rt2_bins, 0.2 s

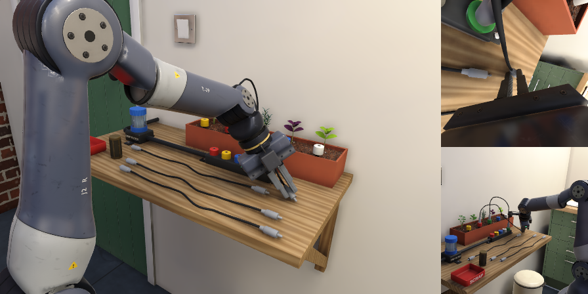R 517 -167 876, 29 -51 -81, 59 -57 57, 12. Base. Camera -72 -377 1210, 77 52 -37, 57 -82 4

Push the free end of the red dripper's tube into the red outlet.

0 124 138 140 136 120 122 255 128 128 128
